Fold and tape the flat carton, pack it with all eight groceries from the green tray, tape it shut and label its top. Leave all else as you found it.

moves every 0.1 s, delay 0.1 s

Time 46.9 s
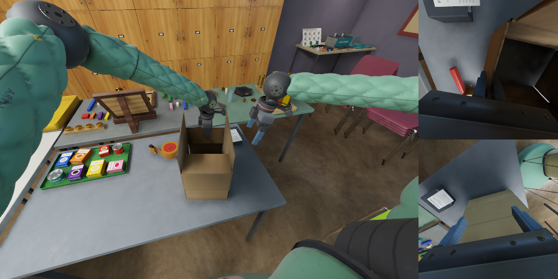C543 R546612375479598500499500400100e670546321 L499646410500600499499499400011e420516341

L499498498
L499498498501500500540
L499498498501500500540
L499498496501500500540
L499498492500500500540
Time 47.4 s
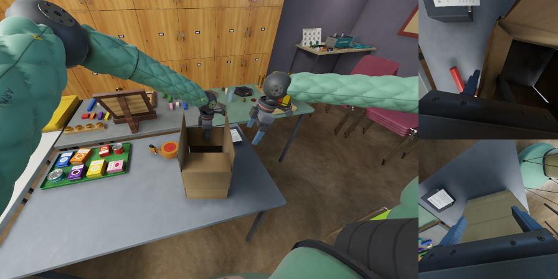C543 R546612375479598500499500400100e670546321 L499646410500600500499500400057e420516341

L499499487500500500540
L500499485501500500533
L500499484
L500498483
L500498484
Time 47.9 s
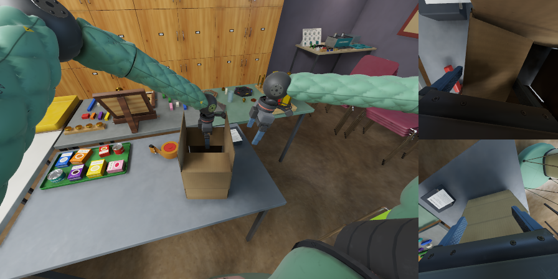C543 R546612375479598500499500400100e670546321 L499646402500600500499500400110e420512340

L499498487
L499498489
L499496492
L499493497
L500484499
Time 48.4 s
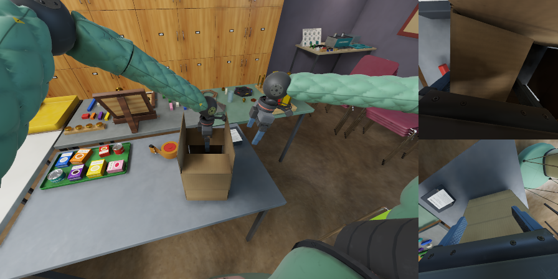C543 R546612375479598500499500400100e670546321 L499645398500600500499500400110e419509339

L500473499
L499460499
L499451498
R499498498 L499445498
L499444498
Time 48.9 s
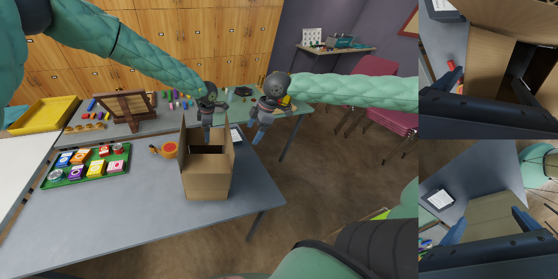C543 R546612375479598500499500400100e670546321 L499624398500600501499501400110e415496333

L499444498
L496446497499500499500
L488457492499500498500
L478469487500500497500
L466480481500500495500
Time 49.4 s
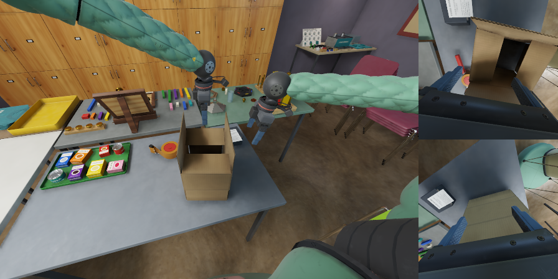C543 R545612375479598500499500400100e670546321 L494599396502600500499500400110e404484323

L458491475500500494500
L453497472500500493500
L453499472500500493500
L455504473499500493500
L461511476499500494500
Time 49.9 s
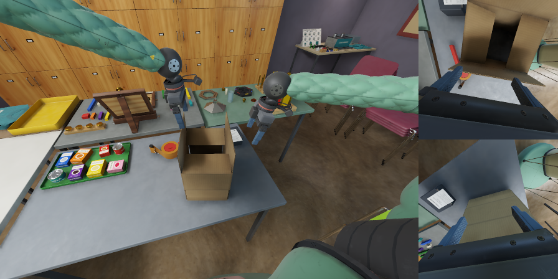C543 R546611376479598500499500400100e671546321 L471598383515599500499500400110e376484310

L470522481500500495500
L479529486500500497500
L488526491500500498500
L493519495
L497510497
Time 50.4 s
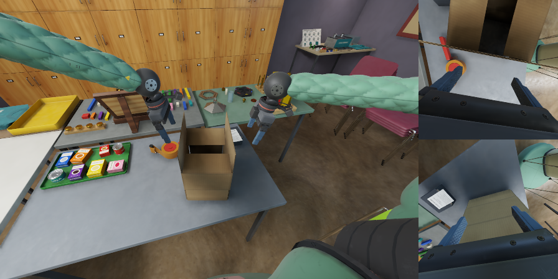C543 R546612376479598500499500400100e671547321 L461611376521598500499500400110e365492306

hold
hold
hold
hold
hold
L499499500
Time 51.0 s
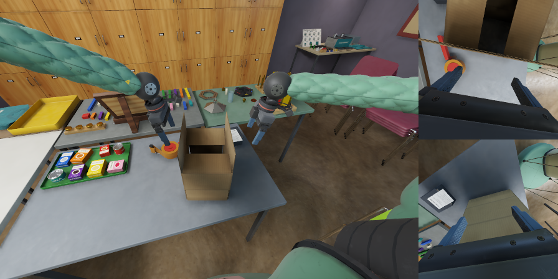C543 R546612376479598500499500400100e671547321 L460612376521598500499500400110e365492307

L500498500
L500498500
hold
hold
hold
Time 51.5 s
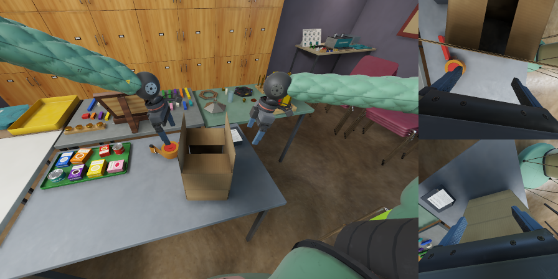C543 R546612376479598500499500400100e671547321 L460611377521598500499500400110e365492307

R491498500501499500500
R481498501501498500500 L500499498
R470497502500498500500 L503498497500499500500
R463496503500498500500e471487537 L508497497500498500500
R462495501500498500500e470487536 L517495497500497499500
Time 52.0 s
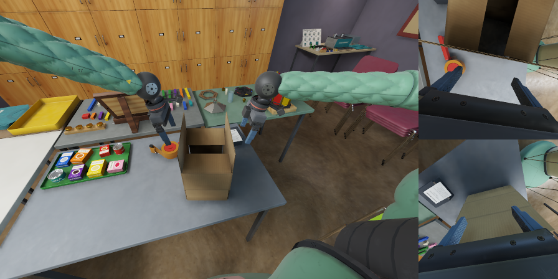C543 R535611377479598500502500400100e663543332 L462611376521598500501500400110e366491308

R465494499500499502500e472488530 L524494497
R468498498500500504500e478496524 L529496498500499498500
R470502497500500505500e481499521 L531500499500500496500
R471509497500500506500 L530508499500500494500
R472513498500499506500 L528513500501500493500
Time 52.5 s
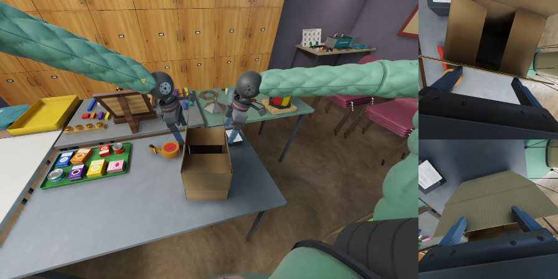C543 R518612377473596499503500400100e653540343 L477611376526597500503500400110e374492313

R475519498500499507500 L524520500501500492500
R479523497500500508500 L520524500500500492500
R485527497499500507500 L515528499500500492500
R491527498500500507500e497513504 L510528499501500493500
R496522499500500506500 L504523499500500494500
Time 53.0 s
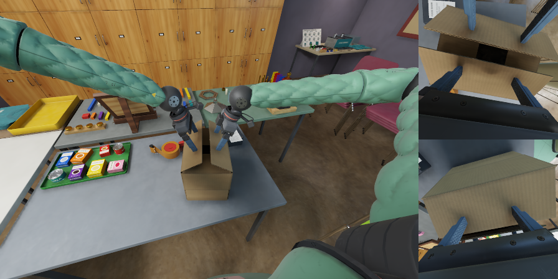C543 R509624377461592499503500400100e650546347 L487623377539592501503500400110e374504320

R499514499500500504500 L501515498500500496500
R500508499 L498508498
L498504498
hold
hold
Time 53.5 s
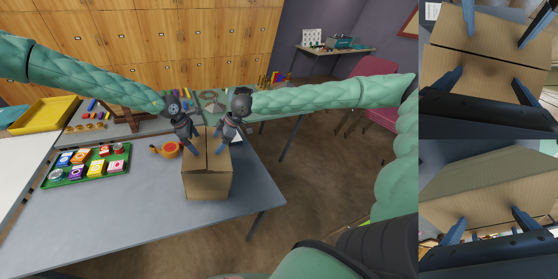C543 R508627377457590499503500400100e650547347 L488627377542591501503500400110e373509321

R502493499 L496494498500500500460
R503484499 L495484498500500500460
R504469498 L493468498500499500460
R505458498501499499500 L491457498500499501460
R504457499502496499500e501487497 L482455499499498503477
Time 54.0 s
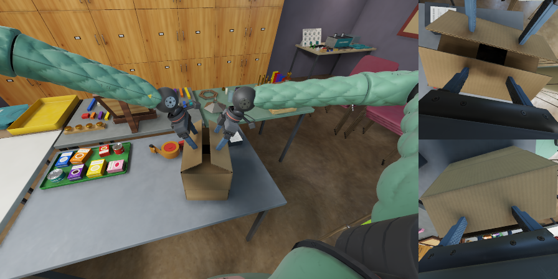C543 R510616377458591499503501400100e653544343 L486615376542591501504500400069e369502315

R502465501503493498500e498487501 L472462502498496505500
R498478504504489497500e490490508 L461476510497493509500
R495489506506486496500 L454490520496491512500
R494496507507484495500 L457503531496489513500
R494498507507483495500 L461511539497489514500
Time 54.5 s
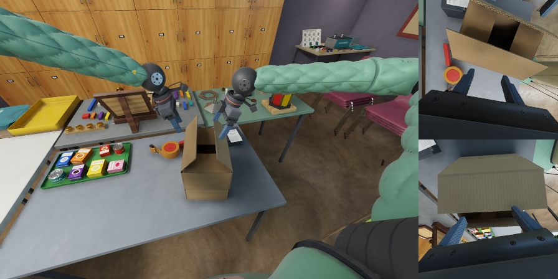C543 R509606380464593499525509404100e650539347 L466605386526597501518496402060e369492310

R494498505507482495500 L468517543498489514500
R494498505507482495500 L473521546498489514500
R494498505506482495500e481494515 L479524546499491512500
R494497505506482495500e481493514 L484526547500493510500
R493497505506482495500e480493514 L489527547500495507500
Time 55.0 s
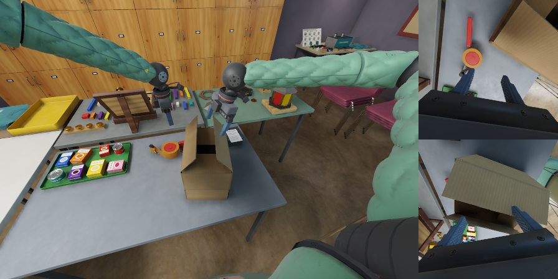C543 R506605383473596499557515419100e642536352 L453617410504600500535498406060e385496322

R493498505505482494500e482495514 L496530546501497504500
R493498505504482494500 L502535539
R493498505504482495500 L507542531e520558530
R493497505504481495500 L509549522e513565526
R493497505504481495500 L509553515
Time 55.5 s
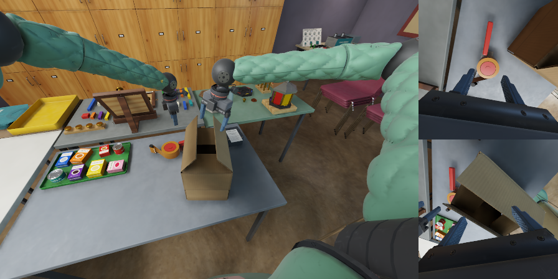C543 R503605387483599499582514445100e634533357 L454637429500600500538500407060e395518335

R492497505503482495500 L510552511
R494498505503482495500 L511547508
R494498505503482495500 L509534504e513546512
R494498505502481495500 L507522501e505543508
R493497505502481495500e479496511 L502510500
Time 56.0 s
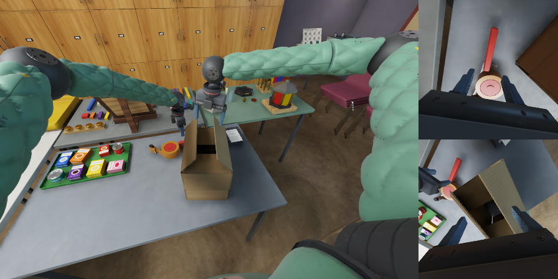C543 R500605390492600500597507477100e626531362 L459659433500600500538500407060e400538340

R493499505502482495500
R494507504501485495500
R496517503500488496500 L500498499500500500500
R498527502500493498500
R499534501e491516508
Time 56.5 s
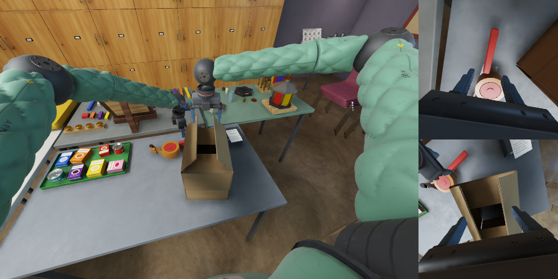C543 R498611393500600500600500502100e619532367 L460660434500600500538500407060e400539341

R499533499
R499527498501500500500 L499498498
R499525498
R500524498
R500519499
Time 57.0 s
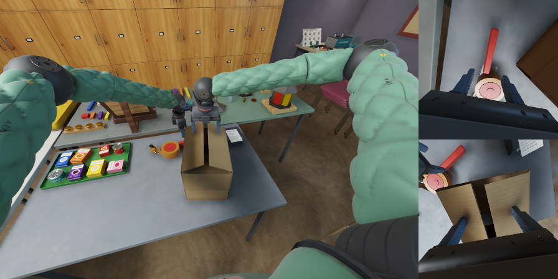C543 R498626393500600500600500503099e617538369 L460660434500600500538500407060e400539341

R500514499
R500509499
hold
hold
hold
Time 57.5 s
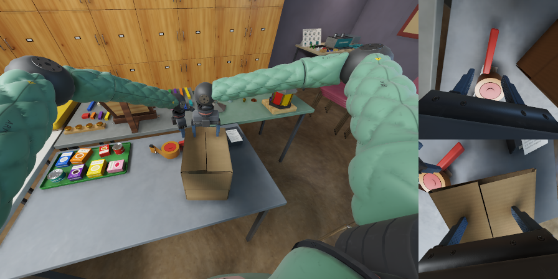C543 R498629394500600500600500503099e617540369 L460661434500600500538500407060e400540341

hold
R500504499
hold
R500504499
hold
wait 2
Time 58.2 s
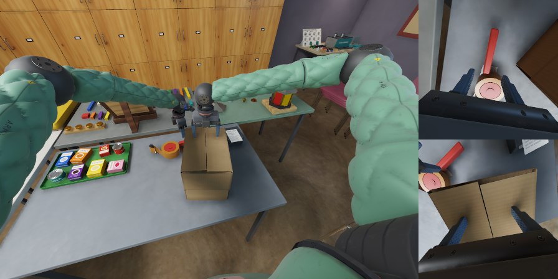C543 R498629394500600500600500503098e617540369 L460660434500600500538500407060e400540341

R500504499 L499509499500499500500
L499521499
L500535499500499500500
L500544500500498500500
R500504499 L500542499e511546503
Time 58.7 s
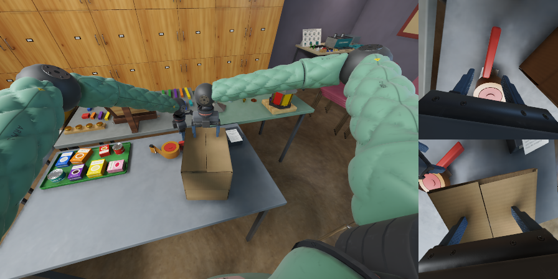C543 R498630394500600500600500503098e617540370 L460672434500600500539500408060e403550343

L499534498e505548501
R500504499 L499523498e503539499
L499513498
L500504499
hold
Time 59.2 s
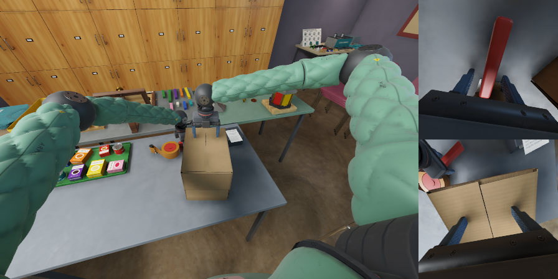C543 R498630394500600500600500503098e617540370 L460687434500600500540500408060e403562343

R500505499
hold
L499499499501500500460
L499499499501500500460
L500498499500500500460
L500498500500500500460
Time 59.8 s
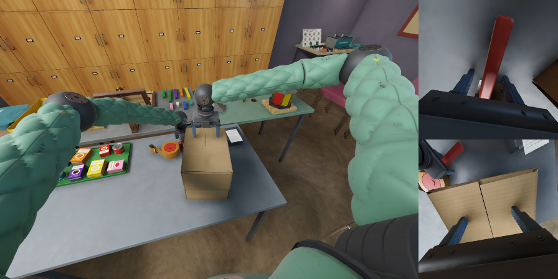C543 R498630394500600500600500503098e617541370 L460687434500600500540500408047e403562343

L500498499500500500464
hold
hold
hold
L499494499
L498488499
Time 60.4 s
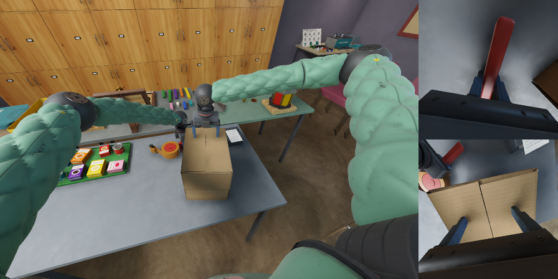C543 R498630394500600500600500503098e617541370 L460687434500600500540500408022e403562343

L494479496500500498500
L488472493500500497500
R500504499 L477468486500501494500
L471468480499502491500
L467468473499502488500
